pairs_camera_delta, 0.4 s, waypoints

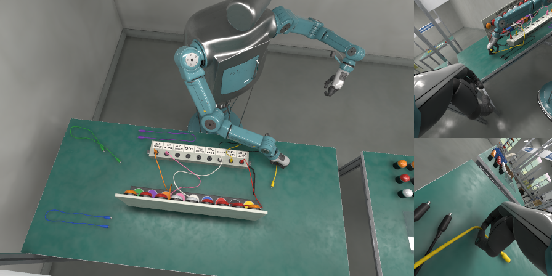R 373 147 1357, -6 49 87, 95 29 -10, 0, tips 18 37 106, 19 50 107, 7 45 63. L 623 -249 1350, -29 36 89, 18 -89 42, 10, tips 17 -29 106, 17 -65 108, 6 -43 74. Base. Camera 1293, 3 -41 -91

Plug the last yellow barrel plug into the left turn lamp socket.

R: position x=-1 y=+0 z=-1 thumb thumb_x=+1 thumb_y=+6 thumb_z=-3 index index_x=+1 index_y=-5 index_z=-3 middle middle_x=+0 middle_y=+0 middle_z=+0 | L: grip=+1 thumb thumb_x=+0 thumb_y=+1 thumb_z=+0 index index_x=+0 index_y=+0 index_z=+0 middle middle_x=+0 middle_y=+0 middle_z=+0 | base forward=+0 left=+0 turn_left=+0.0
